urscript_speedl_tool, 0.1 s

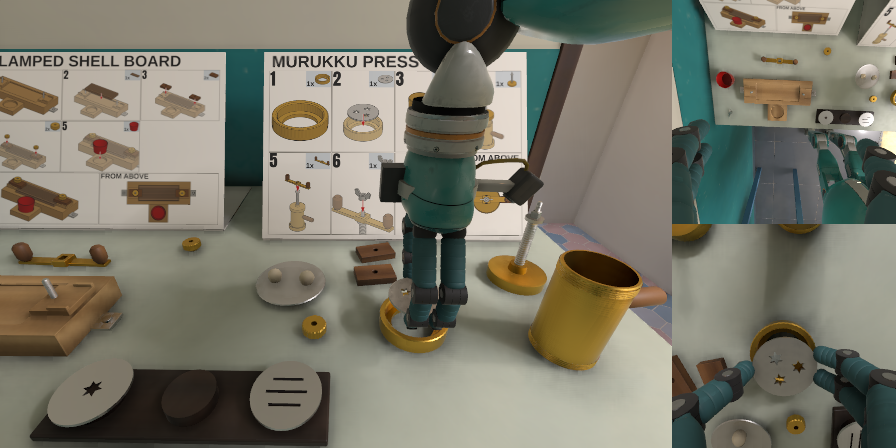R 84 214 248, 0 100 0, -2 0 -100, 51, tips 0 -35 145, 12 34 146, -12 34 146. L -367 -164 265, 0 100 0, 100 0 -2, 126, tips 0 75 145, 12 -74 147, -12 -74 147. Base. Head 1 29. Camera 266, 0 48 88, 100 0 0

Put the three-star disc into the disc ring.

speedl(in_tool([-0.002, -0.004, 0.049, 0.00, 0.00, 0.00]), a=5) # right
rq_move(181) # right
set_thumb([0.000, 0.000, 0.000]) # right
set_index([0.000, 0.000, 0.000]) # right
set_middle([0.000, 0.000, 0.000]) # right
speedl(in_tool([0.000, 0.000, 0.000, 0.00, 0.00, 0.00]), a=5) # left
rq_move(0) # left
set_thumb([0.000, 0.000, 0.000]) # left
set_index([0.000, 0.000, 0.000]) # left
set_middle([0.000, 0.000, 0.000]) # left
set_base([0.000, 0.000, 0.00])
set_head([0.00, 0.00])
